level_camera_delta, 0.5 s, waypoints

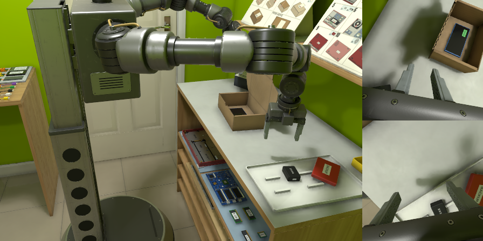R 350 538 856, 4 99 12, 99 -3 -14, 91. L 313 490 1364, 29 81 -51, -92 8 -39, 35. Base. Camera 633, 1 49 87, 100 -1 0

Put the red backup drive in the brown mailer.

R595513386518546496501 L500500501 B500500500
